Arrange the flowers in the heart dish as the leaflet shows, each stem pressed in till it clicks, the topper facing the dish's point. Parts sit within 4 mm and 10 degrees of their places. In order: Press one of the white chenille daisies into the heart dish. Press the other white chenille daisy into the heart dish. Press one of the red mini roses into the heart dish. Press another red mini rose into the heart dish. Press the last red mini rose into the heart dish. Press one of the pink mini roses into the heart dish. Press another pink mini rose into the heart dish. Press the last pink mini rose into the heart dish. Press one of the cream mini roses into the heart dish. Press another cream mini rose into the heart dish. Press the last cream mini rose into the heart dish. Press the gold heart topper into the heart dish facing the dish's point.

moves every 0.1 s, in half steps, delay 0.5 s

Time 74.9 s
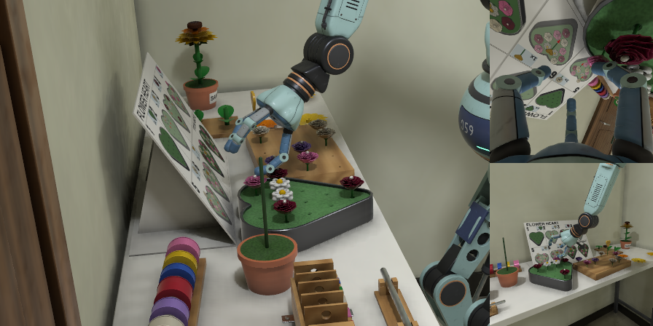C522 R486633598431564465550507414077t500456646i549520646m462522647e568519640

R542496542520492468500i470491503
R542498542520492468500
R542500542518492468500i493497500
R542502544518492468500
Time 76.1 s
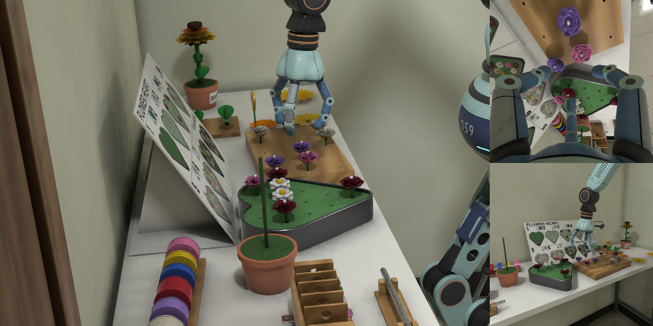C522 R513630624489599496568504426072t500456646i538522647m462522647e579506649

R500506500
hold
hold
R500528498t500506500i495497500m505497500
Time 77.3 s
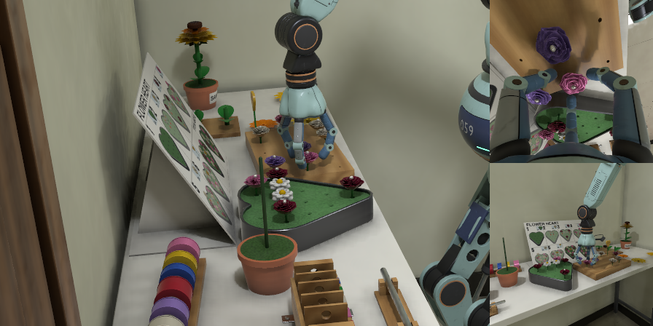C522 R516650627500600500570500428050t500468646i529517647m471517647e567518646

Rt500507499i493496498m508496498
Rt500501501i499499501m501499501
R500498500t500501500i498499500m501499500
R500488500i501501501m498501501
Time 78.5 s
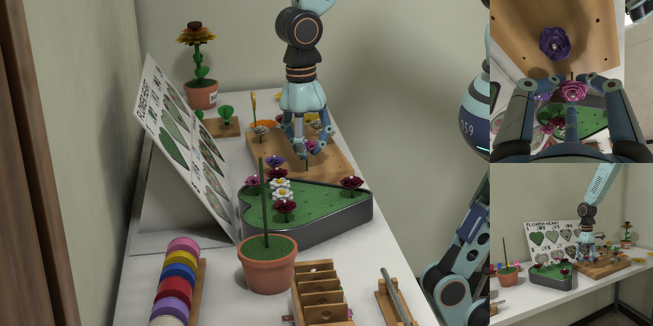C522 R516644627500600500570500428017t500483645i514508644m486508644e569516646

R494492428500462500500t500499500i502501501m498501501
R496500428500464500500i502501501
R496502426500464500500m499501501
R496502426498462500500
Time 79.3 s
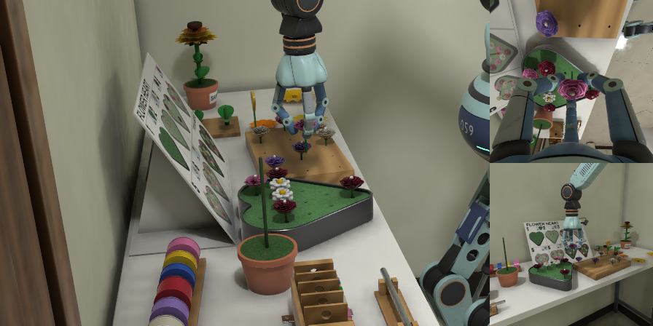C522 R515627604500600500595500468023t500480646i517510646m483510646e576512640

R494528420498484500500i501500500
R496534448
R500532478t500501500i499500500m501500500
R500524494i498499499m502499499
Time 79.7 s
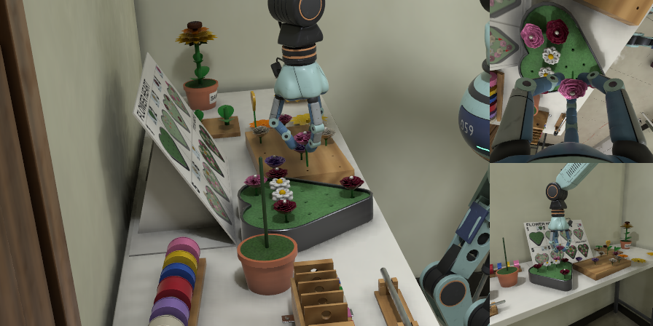C522 R514627587500600501600500496025t500479646i517510646m483510646e574518632

R500514498t500502500
Rt500501500
hold
R500500502t500499500i501500500m499500500
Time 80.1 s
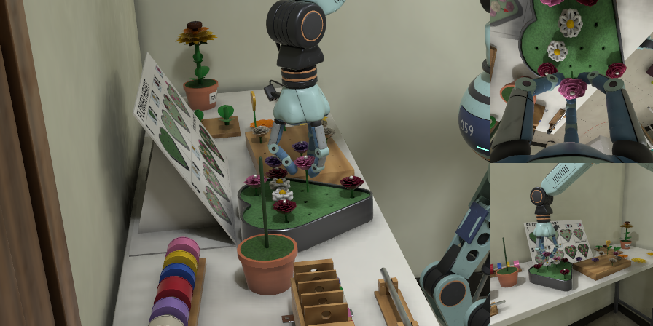C522 R513633572500600501600500506025t500479646i518510646m482510646e571528623

Ri501501501
Rm499501501
Ri501501501
hold
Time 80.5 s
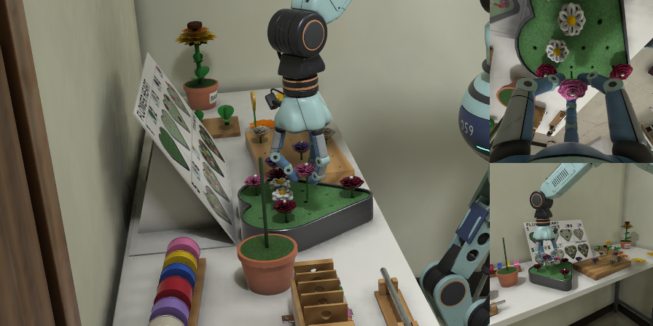C522 R513636572500600500600500506022t500481646i516509645m484509645e571529621

R500504498
R500510496
R500518496t500499501
R500522498
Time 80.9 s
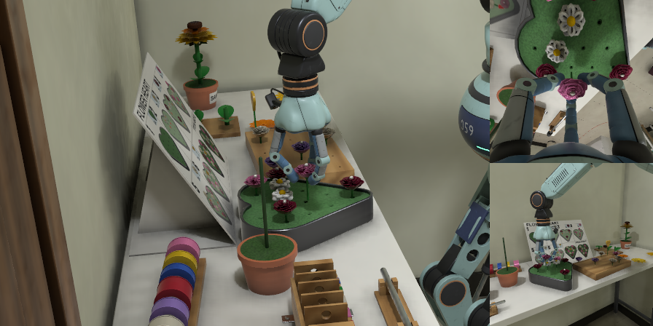C522 R513636572500600500600500506024t500480646i517510646m483510645e571529622

R500526500
R500528500
R500526502
R498520502i502501500m499501500
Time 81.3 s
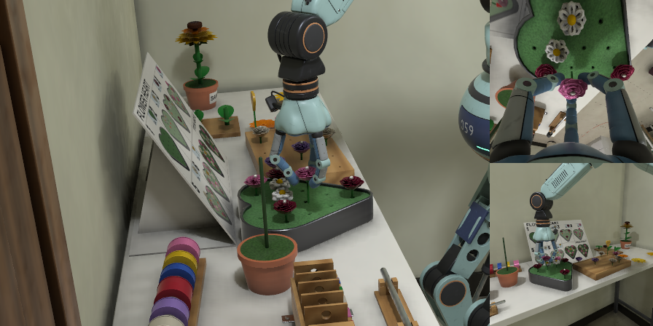C522 R513638572500600500600500506025t500480646i517510646m482510646e570530621

R498512500
hold
R500500500m499500500
hold
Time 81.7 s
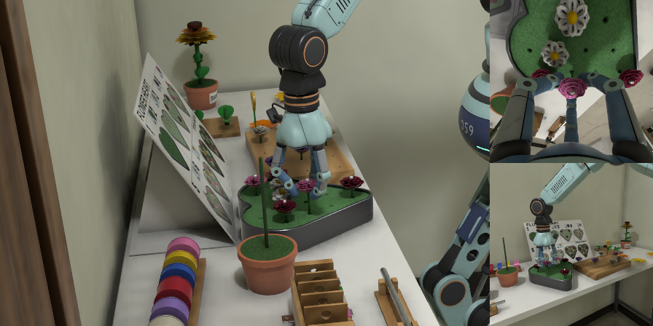C522 R514643571500600500600500506026t500479647i517510646m482510646e569533620

hold
R500496500t500494500i505503500m495503500
R500488500498500502500t500482500i515508500m484509500
R502478502494500508500t500479500i518510500m482511500
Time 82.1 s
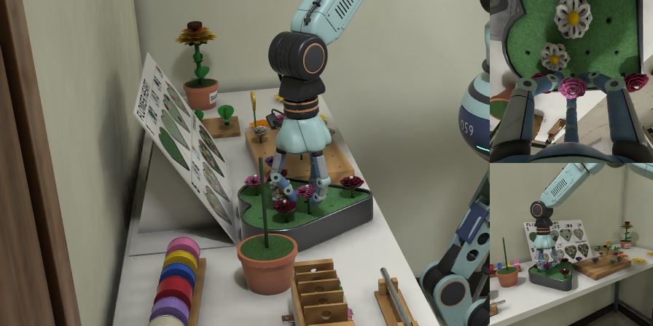C522 R513645572500600500600500506028t500479647i519511646m482511646e568535619

R504472502488500514500
R502468500480500520500t500491500
R500472498476500524500t500497500
R500476496474500526500m499500500
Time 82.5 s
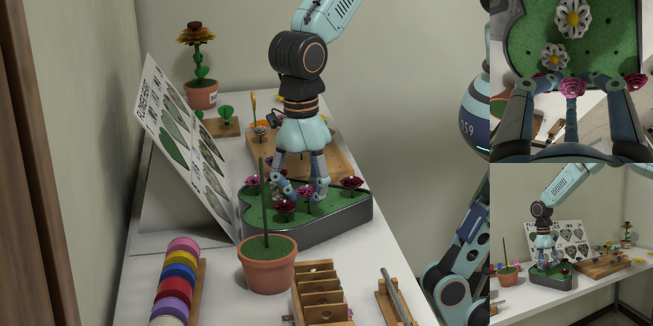C522 R513645572500600500600500506033t500476647i521513646m479512646e568534620

R500482492474500526500
R498486490474500528500
R498490488474500528500
R498492490476502528500
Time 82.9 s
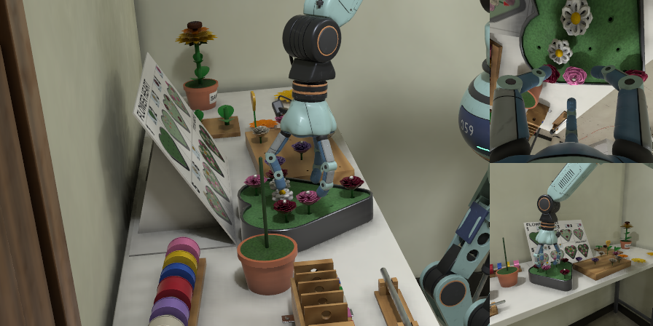C522 R513639571488599488599513505070t500456647i537521646m463522646e572525624

R498492494476502528500
R500494492476502528500
R502498490476502528500
R502506494476502528500
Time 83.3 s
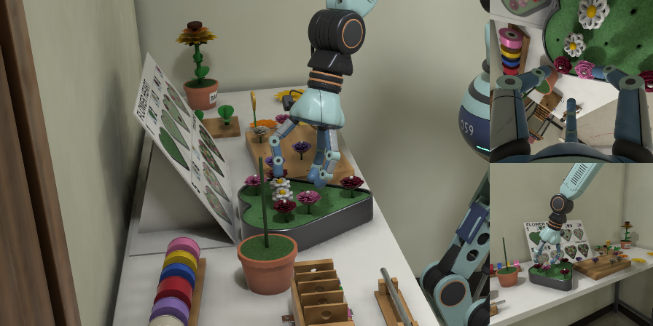C522 R512635569469590469594533501071t500456647i538522646m462522646e578517629

R502512498478502526500
R502522502488500516500
R502532504496500506500
R500536504i503505501
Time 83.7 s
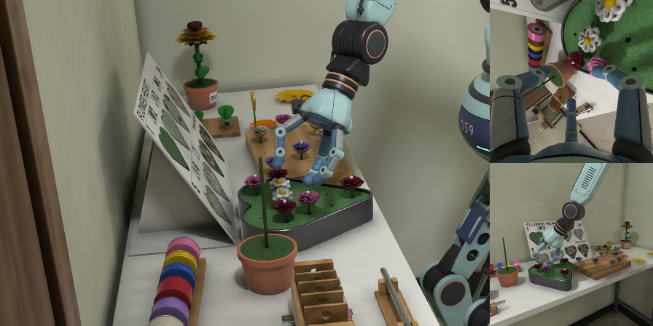C522 R512633566451575455585551492071t500456647i538522646m462522646e579514630

R500532504i507509503
R500526502i512512504
Ri514519505
R500512498i517524506
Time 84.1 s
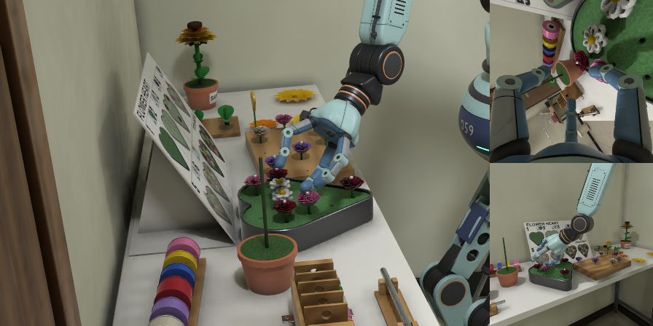C522 R512635566441560447577562485067t500456647i534516645m462522646e577518627

R500512498i519527505
R500510498i521529505
R500490498i522532504
R502468502i524533503
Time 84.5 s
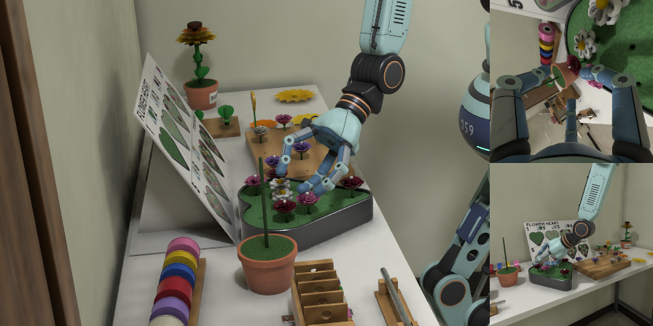C522 R512639567440560447576563485061t500456647i528506642m462522646e575521626

R502456530502504494500i521531499
R502450560508508490500i515524497
R498462586512512486500i501504498
R494486600514516484500i488486500
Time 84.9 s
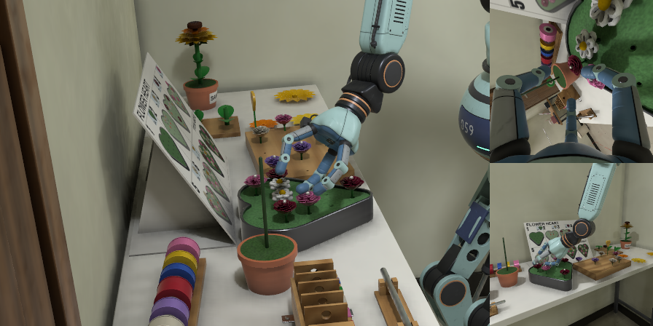C522 R512638567440560447576563485063t500456647i530508644m462522646e575521626

R494496606516518482500i485481501
R496498606516518480500
R496498606516518478500i494492500
R494498608516518478500
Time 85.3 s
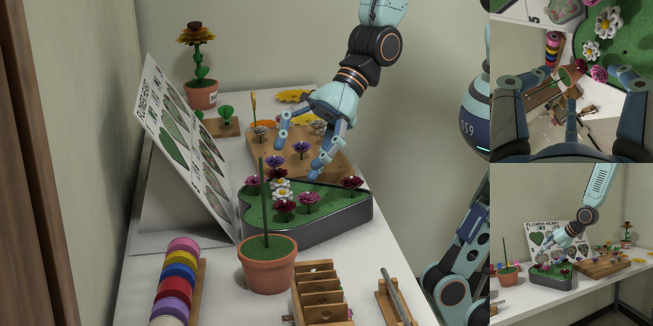C522 R512628576441564452578560484087t500456647i553542646m462522646e580512633

R492498608516518476500
R492498608516520474500
R492498610514522474500
R492498612512522474500
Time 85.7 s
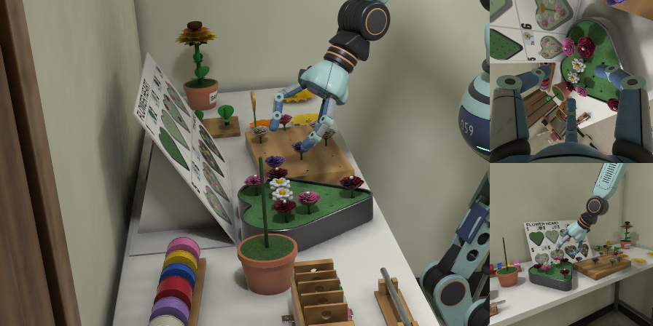C522 R511627600445577467584551480073t500456647i540524647m462522646e584505643

R490498614510522472500
R492500612508522472500
R492500608506522472500
R492498608504524474500
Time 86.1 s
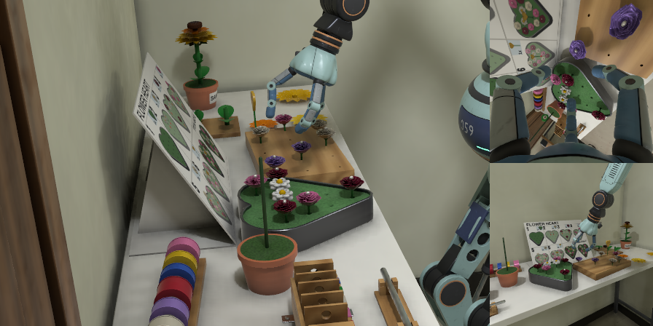C522 R510627623456588483588539473072t500456647i538522647m462522646e586501651

R492498610504524476500
R492500610502524476500
R492504608502522478500
R494514604500522480500
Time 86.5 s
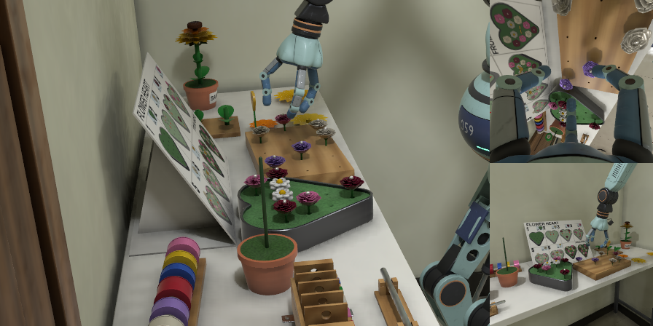C522 R509627647472596494589523460072t500456647i538522647m462522646e584501658

R494534588500520484500
R496552568502514490500
R498550538502508496500
R498540514
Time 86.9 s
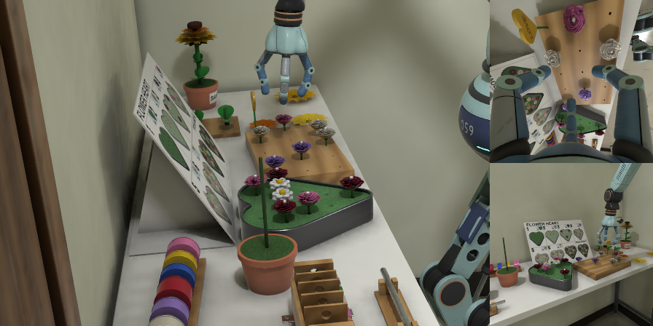C522 R508627671490599499583508445072t500456647i538522647m462522646e578504666

R500524500502500500500
R500514498
hold
hold
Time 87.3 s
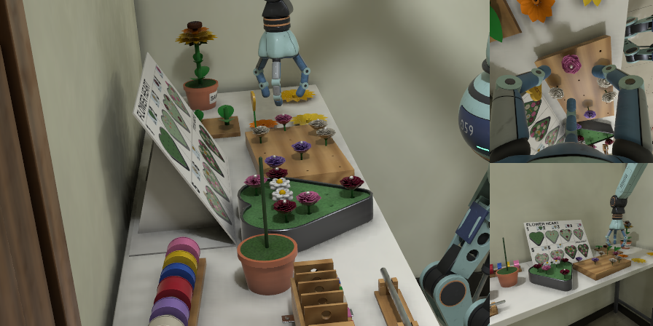C522 R507636689500600499576500435072t500456647i538522647m462522646e570511675

hold
R504530502t500512500i489494500m510494500
R504558504
R502552504t500513500i489494500m510494500
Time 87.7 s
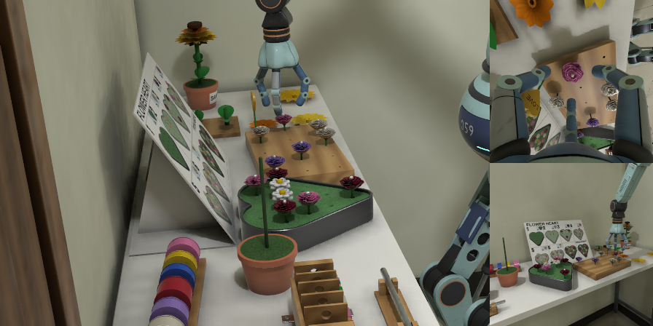C522 R507641690500600500575500434072t500456647i538522647m462522646e566515676

R500532502t500513500i489494500m510494500
R502518500t500506500i495497500m505497500
R500508498t500505498i494496498m506497498
Rt500504500i496497500m504498500
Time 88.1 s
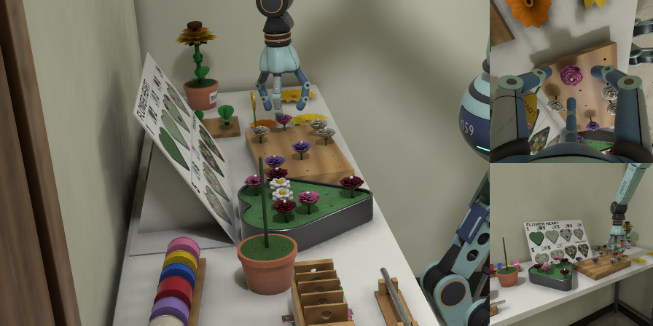C522 R507645690500600500576500435062t500461647i534519647m466519647e565516676

Ri496498500
Rm502499501
Rt500502499i497498499m503498499
Rt500500499i499500500m502499500
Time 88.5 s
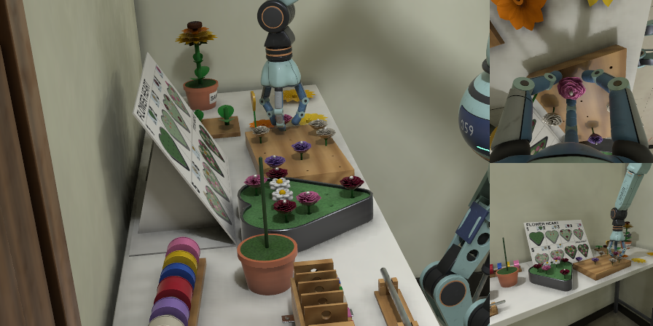C522 R508652690500600500576500434037t500475647i523513647m476514647e561521677

Rt500499500
R500490500
R500476500
R500460500
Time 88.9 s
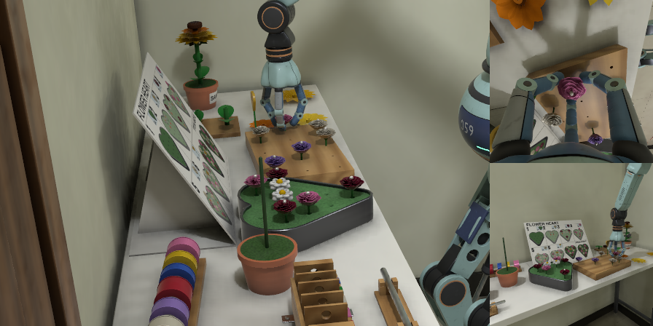C522 R507652690500600500576500434029t500478647i519511647m480512647e561521677

R500446500
R502428494
R502416482500496500500
R506426454500488500500
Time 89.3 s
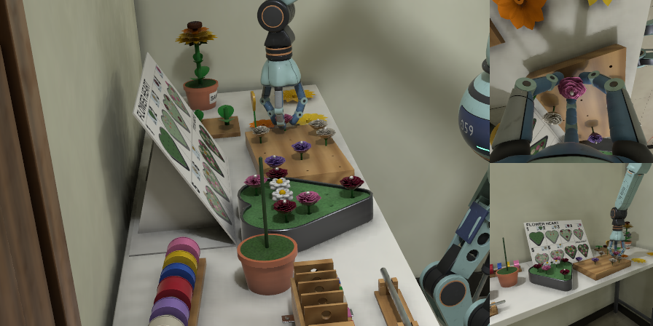C522 R508650690500600500576500434028t500478647i519511647m481511646e561520677

R512448426500482498500
R514472406500478498500
R514492400500474500500
R514500398498472500500
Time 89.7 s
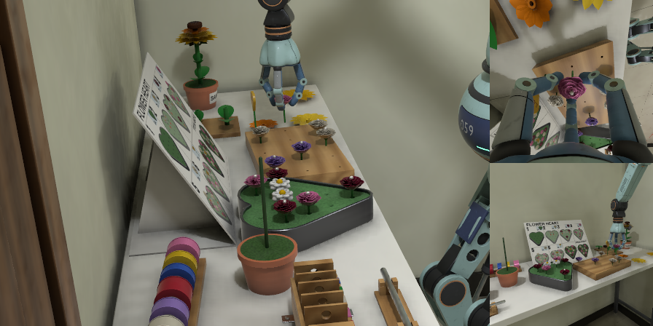C522 R508637689499600500576500435028t500478647i519511647m481511646e567514676

R516500398498472498500
R516500400498470498500
R516500400498470500500
R516500398500470500500
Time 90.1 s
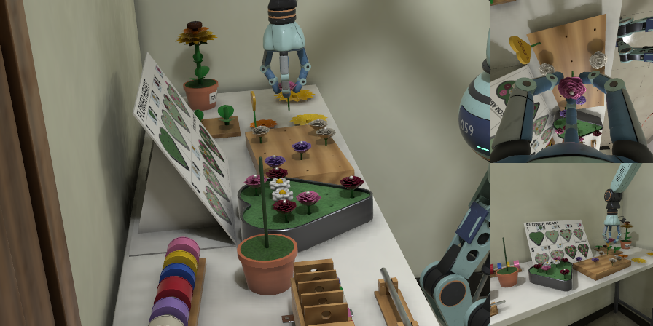C522 R510627672500600501584501446028t500478647i519511647m481511646e575506669

R516500398500470500500
R514500398498470500500
R514500398498472500500
R514500400498474500500
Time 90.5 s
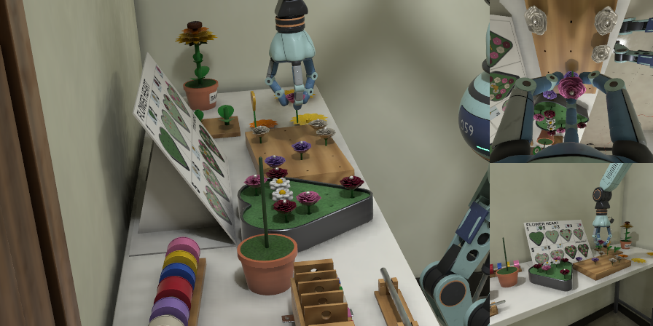C522 R514627650500600500594500466028t500478647i519511647m481511646e577505660

R514500398498476500500
R516502400498482500500
R516506400498486500500
R512518410
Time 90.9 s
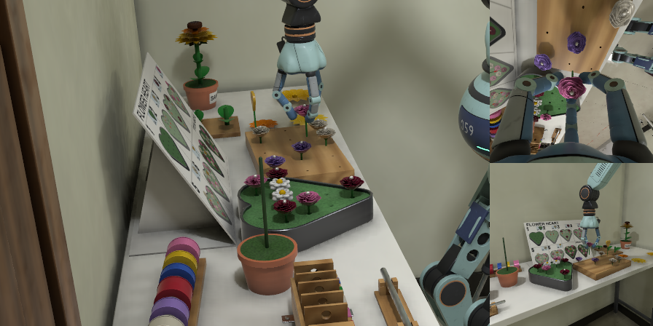C522 R517627627500600501599500488028t500478647i519511647m481511646e579506651

R510530426
R506532456
R502530484
R500522496
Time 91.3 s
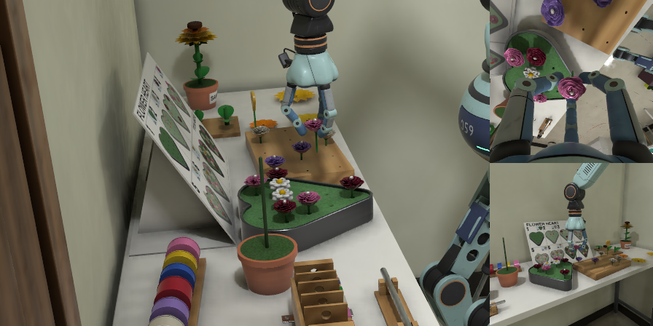C522 R521627605499600500600501504028t500478647i519511647m481511646e579509641

R500514500500500500500
hold
hold
hold
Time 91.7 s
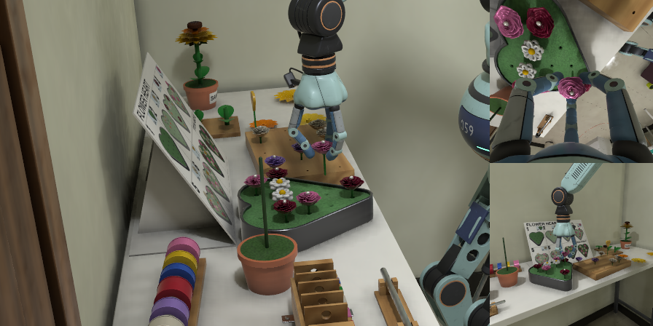C522 R523633591500600500600500506028t500478647i519511647m481511646e577515633

hold
R500504498
R502510496
R502518498
R500522500
R498526500
